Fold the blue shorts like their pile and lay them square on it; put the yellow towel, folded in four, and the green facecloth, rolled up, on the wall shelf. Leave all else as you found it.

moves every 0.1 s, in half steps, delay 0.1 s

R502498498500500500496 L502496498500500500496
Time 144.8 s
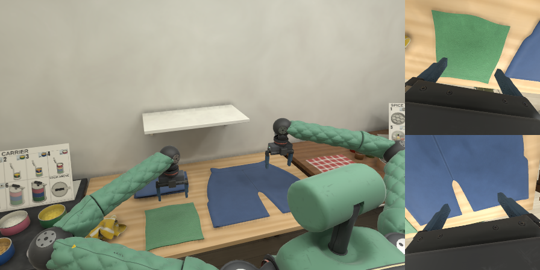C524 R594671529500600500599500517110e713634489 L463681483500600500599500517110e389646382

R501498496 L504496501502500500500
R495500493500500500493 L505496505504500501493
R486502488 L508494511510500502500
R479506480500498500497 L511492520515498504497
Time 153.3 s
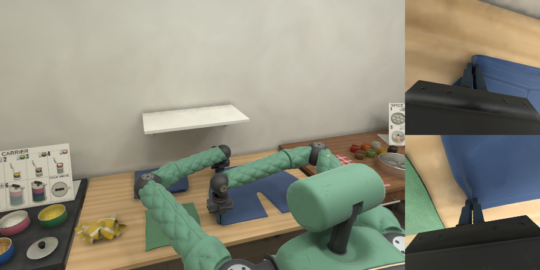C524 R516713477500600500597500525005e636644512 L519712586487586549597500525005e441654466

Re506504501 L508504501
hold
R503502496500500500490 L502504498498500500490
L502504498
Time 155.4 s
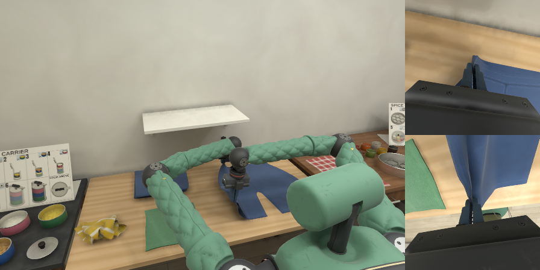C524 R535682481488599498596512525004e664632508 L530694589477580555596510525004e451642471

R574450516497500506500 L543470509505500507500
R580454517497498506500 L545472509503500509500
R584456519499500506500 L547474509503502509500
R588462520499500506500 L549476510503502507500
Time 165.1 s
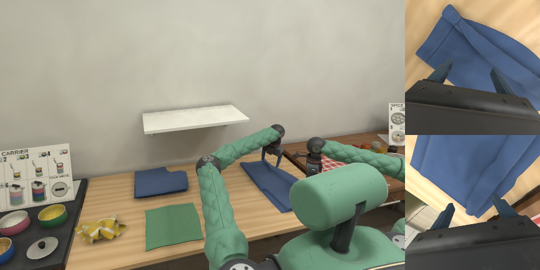C524 R632693520497600498529503596091e745658464 L598695579495599513571513431092e504648491

R472512498502472498504 L491510493490528500503
R474512498502474498500 L493508493492524501500
R480512499502478498500 L493508495494522501500
R482514497502480498500 L495510495496520499500
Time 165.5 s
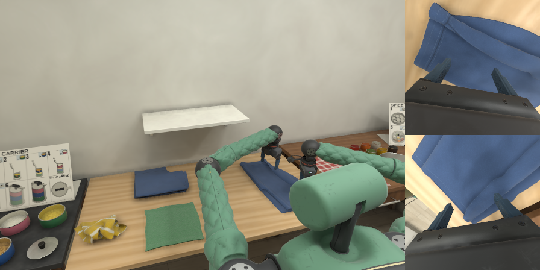C524 R626697520498600499508501600095e741659469 L597698578496600507555507417095e503651491

R482516497502482500500 L495514495496518499500
R482522497500480500500 L495518495496518499500
R484524497500480500503 L494522497496518499503
R486526498500482498500 L494524497496518497500
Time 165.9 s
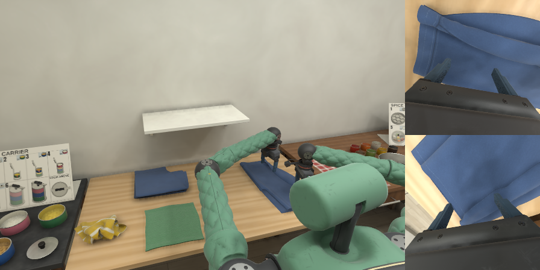C524 R623701519499600499495501600095e739661471 L596702577497600504545505411095e502653491

R486526496502482498500 L496524497496518497500
R486526496500484498500 L497524495496518497500e514518502
R488526496500484500500e491512509 L497524495496516499500e514518500
R490522498500486500500 L494520497498514500500
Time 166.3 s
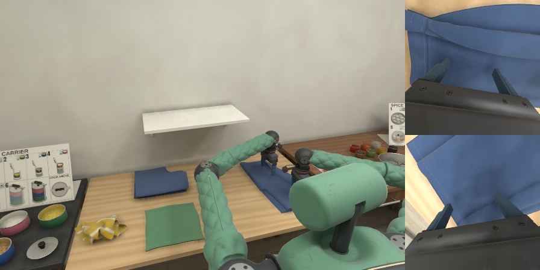C524 R621707519500600499483500599098e737663473 L595708577499600502533502405098e502656491

R490516498502488500500 L496518497498510500500
R492512497500492498503 L496512497498508498503
R496506497 L498506498
R498502498500498500500 L498500498500502500500
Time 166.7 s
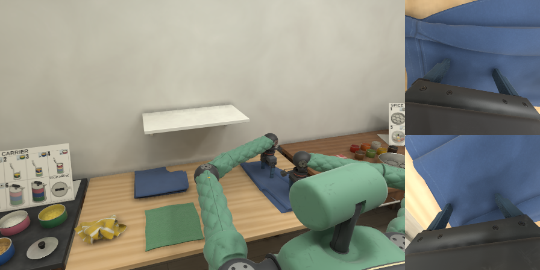C524 R619711519500600500475500597101e736665474 L595712577500600500525500403101e501659491

hold
L498496498500500500497
R498496498500500500497
hold
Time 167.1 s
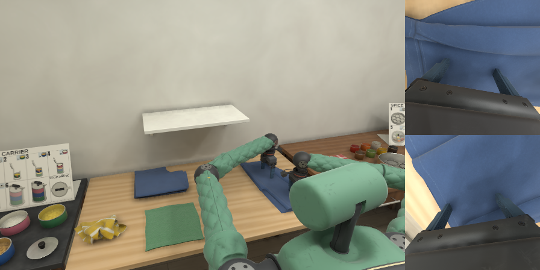C524 R620712519500600500475500597101e736665474 L595712577500600500525500403098e501659491

hold
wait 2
R504496501 L504496499
R512496502 L510496500500500500503
R520496503500500500503 L520496503
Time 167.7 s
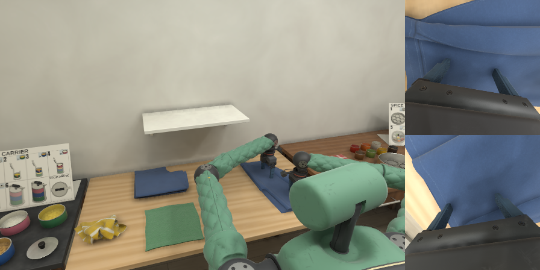C524 R620711519500600500475500597098e737665473 L596712577500600500525500403098e503659491

R528496504 L526494504
R532496505 L530494505502500500497
R534496505 L530494505
R535496508 L534494505
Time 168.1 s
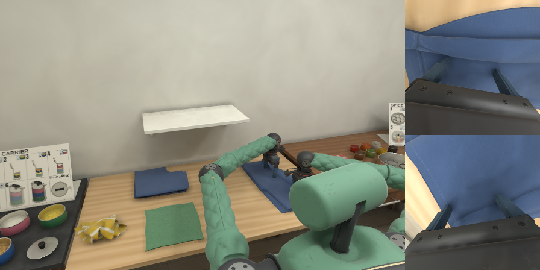C524 R626711521500600499475500597101e741665469 L601711579500600500525500403098e509659492

R541494509 L536494506
R549494510 L539494508
R551494510 L543494509e573500499
R549494512e520496475 L543494507500500500503
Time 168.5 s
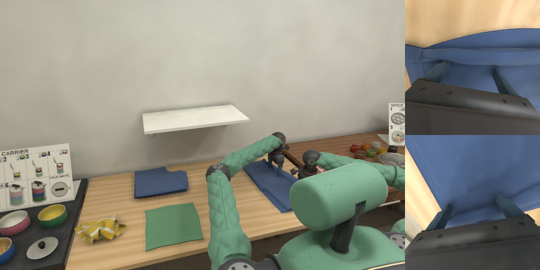C524 R634711523500600499475500597101e745665464 L608711581500600500525500403098e516659492

R545494509 L538492506
R533492507502500498497 L528492504
R522496503 L518494503
R510496502500500500500
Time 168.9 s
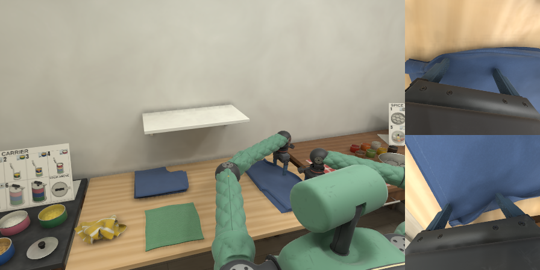C524 R643710525500600500475500597099e750664459 L616710583500600500525500403101e526658492

L500498498
hold
hold
R499496496500500500503
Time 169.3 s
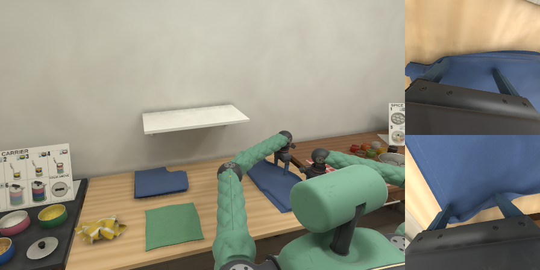C524 R645710526500600500475500597098e750664458 L617710583500600500525500403101e528658492

R498496498500500500503
R498498498500500500503
R498498498500500498503
hold
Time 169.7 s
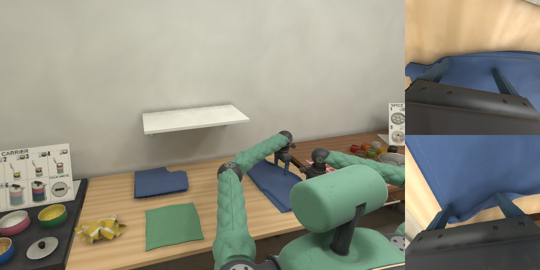C524 R645711526500600500475500597101e750664458 L617710583500600500525500403101e528658492

hold
hold
R504496499 L504496499
R512496502 L510496502
R524496504 L517496505
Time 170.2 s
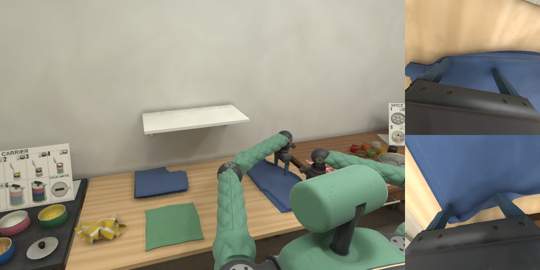C524 R645710526500600500475500597101e750664458 L617710583500600500525500403101e528658492

R532496505 L519496505
R537496508 L523496506
R539496508500500500497 L523494508
R539496508500500500509 L519494507
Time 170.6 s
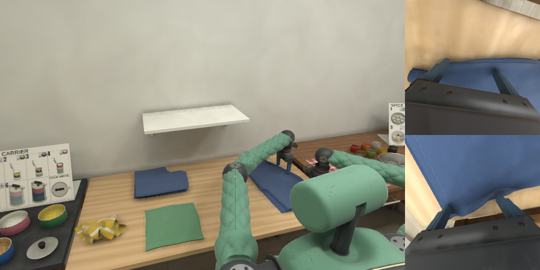C524 R653710528500600500475500597101e754664453 L623710585500600500525500403101e537658491

R535494508 L514492502
R529494507 L508488499
R520494503 L504480499
R510488502 L503470496
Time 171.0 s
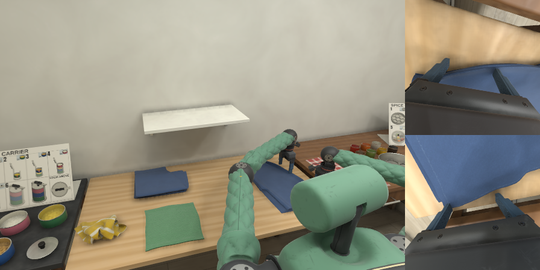C524 R660710529500600499475500597100e756664449 L625709587500600500525500403101e541657491

R504480501 L501464494
R502470500 L499462494
R500464498 L499464494500500498496
R500462500 L494470489
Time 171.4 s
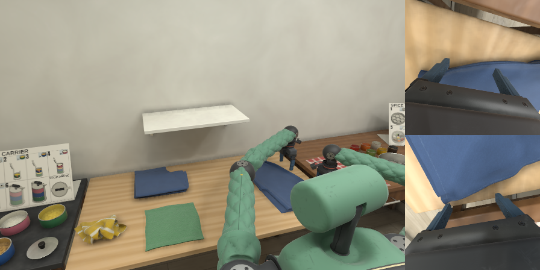C524 R661707530500600500475500597100e756664449 L626703586500600500525500403101e541655491

R498462502500500500496 L485476481500500500493e498492500
R493466503 L472478471
R491470505500500500493 L461476463500500500497
R486474510e487490520 L450476456
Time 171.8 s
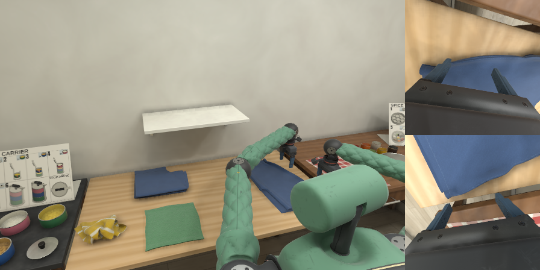C524 R661700531500600500475500597093e755662450 L623698582500600500525500403090e531651492

R484474514500500500496 L443478448500500500497
R479472517 L436478443
R477474519500500500497 L434480441498500500497e417504497
R475476520 L430480440e420500495
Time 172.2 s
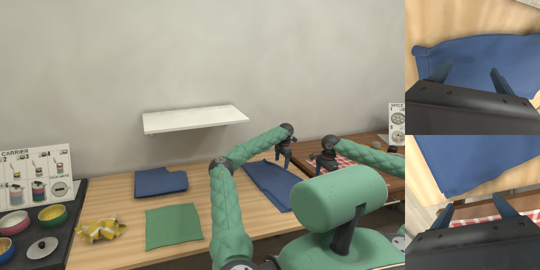C524 R658695533500600499475500597089e753660454 L613694573500600501525501403088e515651492

R475476520502500500496 L432482441498500500497e422502492
R473478520 L436484443e431506491
R476478521500500500497 L439486448498500500496e433504487
R477482517 L446488455
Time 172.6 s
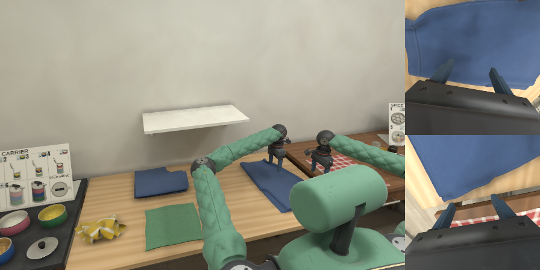C524 R652691539500600500475500597079e748658461 L598691560500600501525501403077e491649488

R480486513500500500496 L454490460500500500497
R486490510 L466492470
R491492507 L477494480
L489496490
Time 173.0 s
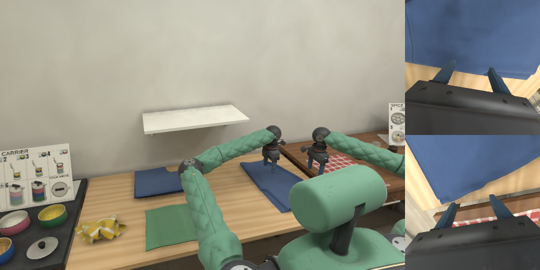C524 R649689542500600500475500597075e745658464 L590690553500600501525501403075e483649486

hold
hold
hold
R491502503 L497500491
R483508507500500500497 L494508487
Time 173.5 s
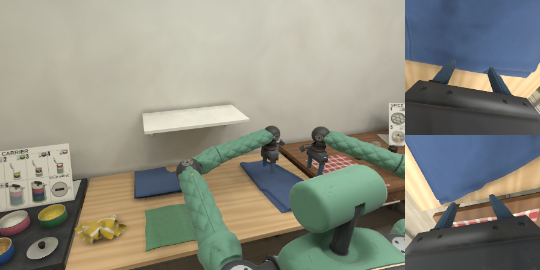C524 R649689542500600500475500597075e745657464 L589690553500600501525500403075e482649486

R473518516 L491518480
R466528523 L488526474500500500497
R459536528 L485532467
R459538528 L485536465
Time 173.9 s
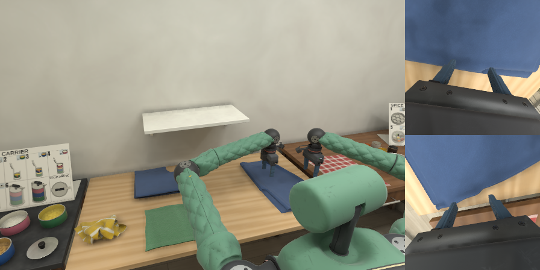C524 R644693546499600499475501597072e741659469 L588694549500600501525501403075e479652485

R459540528 L487538466
R462540524 L487536470e485522496
R471536518502500498497e471514530 L490532476
R482528511502500498497e481508519 L493526483
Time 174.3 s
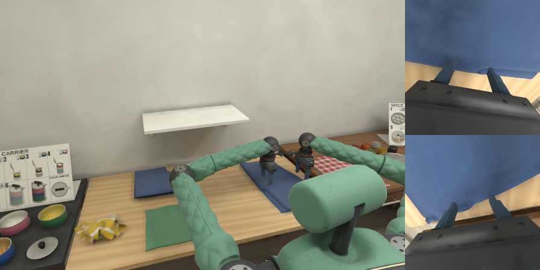C524 R636702551500600499475501597072e735662475 L585702543500600501525501403072e473656483

R489520504 L496522489498500500497
R496522499 L497522495498500500497
R498520500 L498520500
R498518498 L500518498
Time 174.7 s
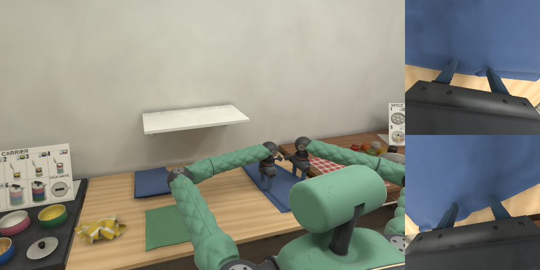C524 R633708553500600500475500597069e733663477 L584707541500600500525500403069e472658483

R498514498 L498516498
R498512498 L498512498
R498510498 L498508498
R498506498 L498504498
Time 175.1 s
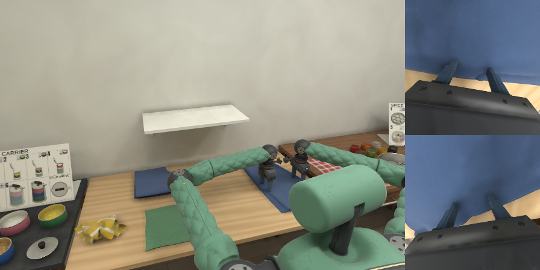C524 R633712553500600500475500597069e733665477 L584712541500600500525500403069e472661483

L498502498
hold
hold
R498498498500500500494 L498500498500500500494
hold
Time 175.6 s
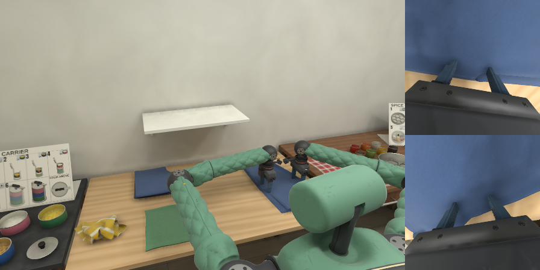C524 R633713553500600500475500597069e733666477 L584712541500600500525500403069e472661483

R498500498500500500497
hold
R500498498500500500495 L500500498500500500492
R500500498
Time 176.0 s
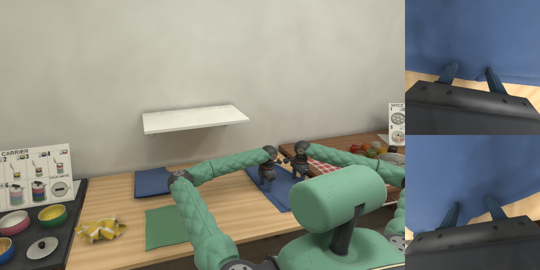C524 R633713553500600500475500597056e733666477 L584712541500600500525500403055e472661483

R500500498500502500497
hold
R498500498500500500494 L498500498500500500492
hold
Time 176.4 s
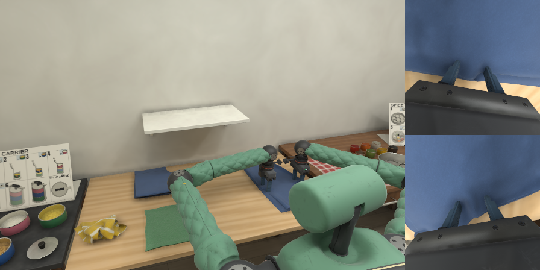C524 R633713553500600500475500597053e733666477 L584712541500600500525500403055e472661483

hold
hold
R498500498500500500493 L498500498500500498493
hold
R498500498500500500497 L498500498500500500497
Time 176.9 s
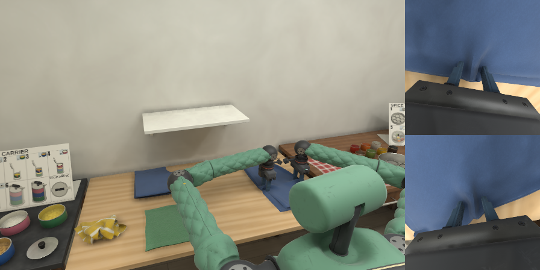C524 R633713553500600500475500597041e733666477 L584712541500600500525500403041e472661483

hold
hold
hold
R498500498500500500492 L498500498500500500492
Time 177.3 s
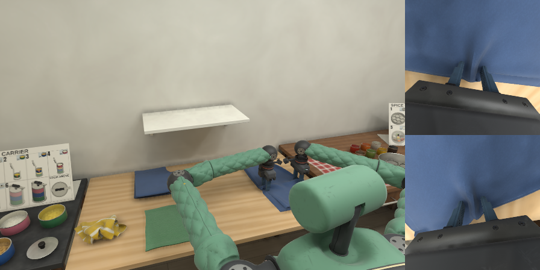C524 R633713553500600500475500597038e733666477 L584712541500600500525500403038e472661483

hold
R500500498500500500490 L498500498500500500490
hold
R498500498500500500497 L498500498500500500497
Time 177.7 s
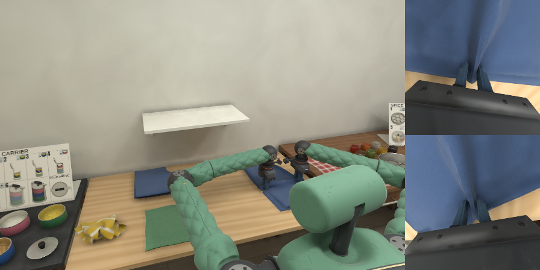C524 R633713553499600500475500597021e733666477 L584712541500600500525500403021e472661483

hold
R498502498500500498490 L498500498500500500491
hold
R498502500500500500493 L499504496498500500494
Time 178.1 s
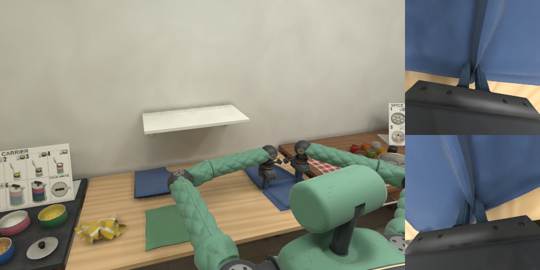C524 R633712553500600500475500597013e733666477 L584712541500600501525501403012e472661483

R500502500500500500493 L498504498498500500494
R500504498500500500495 L498504498500500500495
R498504498500500500495 L498504498500500500495
R498504498500500500495
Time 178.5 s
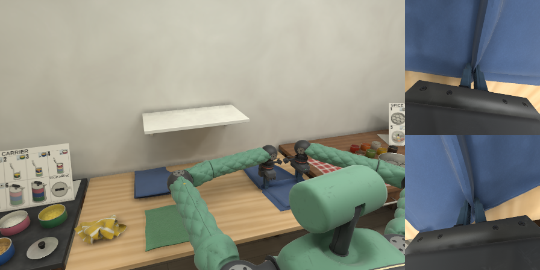C524 R633712553500600500475500597010e733666477 L584712541500600501525501403007e472661483

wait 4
R500500498 L498500498
R500494498502500500500 L498494498
R498484498504500501500 L498482498502500500500
R498472498506500501500 L498470498504500501500
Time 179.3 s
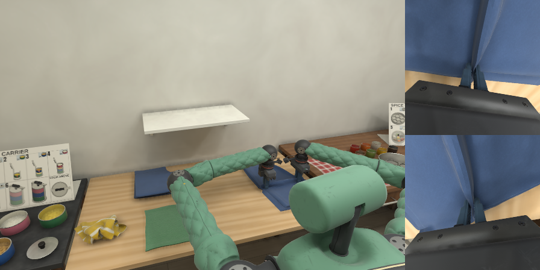C524 R633711553499600500475500597010e733666477 L584712541500600500525500403007e472661483

R498460498506500501500 L499458496506500503500
R500452498506500501500 L499452496506500503500
R498446498508500501500e498482502 L499446496508502501500e510492504
R498442498508500501500 L498444498508502501500e508472501
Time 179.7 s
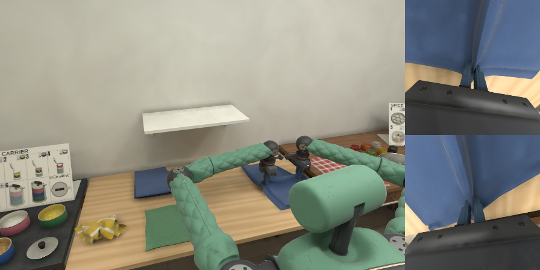C524 R633704553499600504475496597008e734664476 L584704541499600504525504403007e472657483

R498438498508500501500 L498442498508500501500e506460499
R498438498508500501500 L498436498510500504500e506462499
R498438498510500502500 L498440498508500503500e510476502
R498438498510500502500 L498440498508500501500e506472499
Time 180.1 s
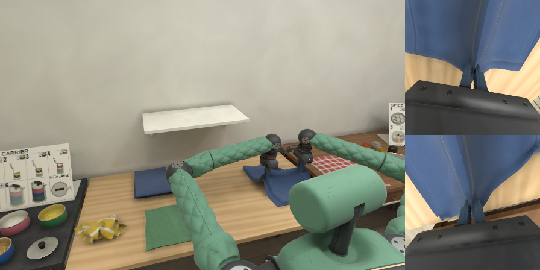C524 R633691553497599511475489596008e735658475 L584690541497599511525511404007e472648482

R498440498510500504500 L498444498510500502500
R498444498510500504500 L498444498512500502500
R498446498510500502500 L498444498512500504500
R498444498512500502500 L496444497512500504500
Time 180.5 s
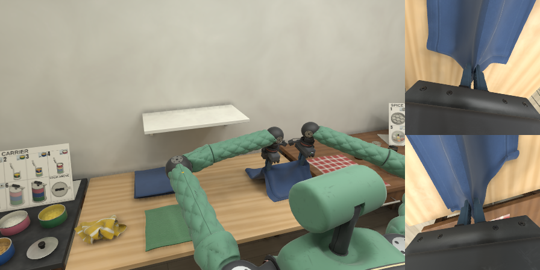C524 R633680553495598517475482595008e736655474 L584679541495598518525519405007e472640481

R494440499514500502500 L494442497514500504500
R494438497515500504500 L492440499516500503500
R492436499517500505500e500486498 L490434498518500503500
R492432499519500505500e503480494 L490434496519500505500
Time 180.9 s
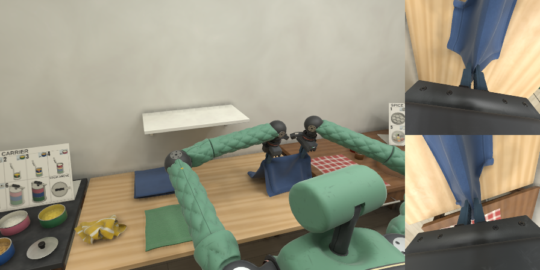C524 R632668553492596528476471593008e737651472 L583668541493596528524529407007e471633479

R488432498522500503500 L490432496521500505500e502458490
R490434496522500503500 L490436498519500505500e502462490
R488436498519500505500 L488436498519500505500e502464490
R490440498519500505500 L490440498519500505500e502470490
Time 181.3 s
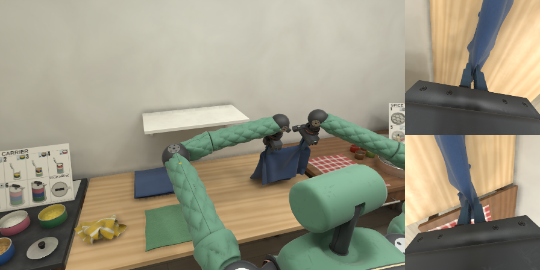C524 R631656553490591540477459588008e738648471 L582656541490591540523541412007e470626477

R488444498517500505500 L490444498519500505500e500472490
R490448498517500505500 L490448498517500505500
R490456498516500503500 L490456498514500504500
R492462499514500502500 L490462498512500504500
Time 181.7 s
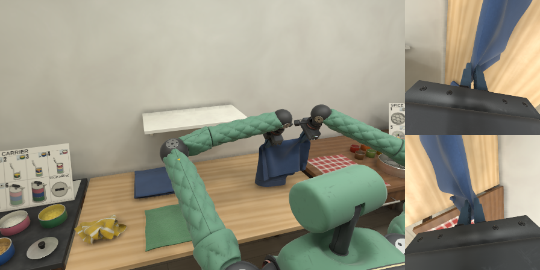C524 R629646553487585551479448582008e738645470 L580645541487585551521553418007e469618474

R494472497 L492474497510500502500
R496480497506500503500 L496482497506500501500
hold
L498494498
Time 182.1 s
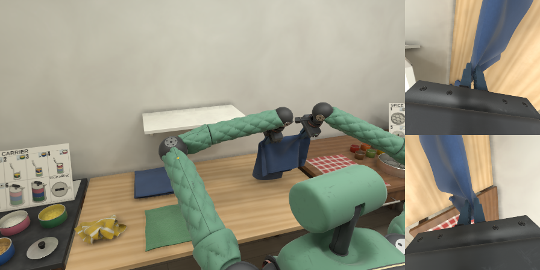C524 R628641554485582555480443579008e739644470 L579641541486582555521557421007e468615472

L496496497502500500500
hold
hold
hold
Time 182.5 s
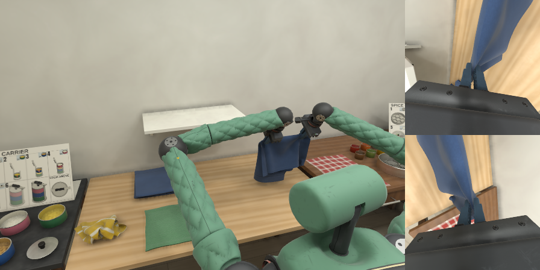C524 R628641554485582555480443579008e739644470 L579641541486582556520558421007e468615472

hold
hold
hold
hold
